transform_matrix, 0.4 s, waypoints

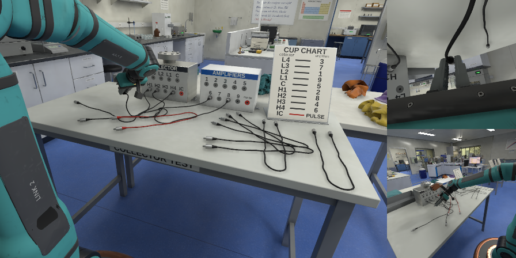R 628 170 83, 36 68 -64, -88 48 2, 13. Camera -182 -386 364, 86 26 -43, 30 -95 3
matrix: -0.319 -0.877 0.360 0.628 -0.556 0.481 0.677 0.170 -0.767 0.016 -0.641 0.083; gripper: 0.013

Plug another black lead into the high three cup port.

matrix: -0.540 -0.513 0.668 0.689 -0.321 0.859 0.400 0.114 -0.778 0.001 -0.628 0.092; gripper: 0.000
